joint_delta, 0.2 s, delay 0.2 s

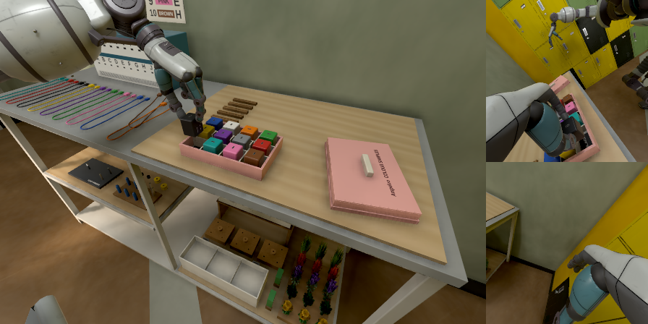R joints 43 98 18 109 93 -76 22, 634 -538 248, 0 0 -100, 100 0 0, 119, tips 21 -14 152, 30 130 154, 6 130 155. L joints 127 94 -77 108 132 -80 -61, 544 477 125, 4 -12 -99, -25 96 -13, 18, tips 22 -32 152, 23 -86 154, 9 -55 79. Torso joints 267. Base. Head 40 39. Camera 247 55 377, 59 50 -63, 64 -77 0

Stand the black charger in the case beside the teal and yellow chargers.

R498500499501499501500500 L518502468501497504493485t501491498i502510498m500500500 T502 B500500500 E499500
